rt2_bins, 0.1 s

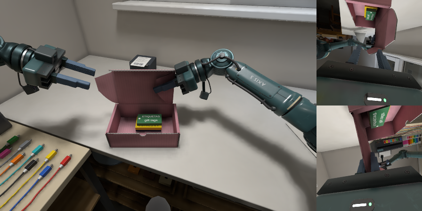R 537 2 142, -1 91 -42, -100 -1 0, 10. L 478 190 212, 8 -91 -41, 99 2 15, 46. Base. Head 0 40. Camera 114 0 421, 77 0 -64, 0 -100 0

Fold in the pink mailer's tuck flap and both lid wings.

0 128 128 128 128 128 128 254 140 138 127 128 133 128 148 128 128 128 128 128
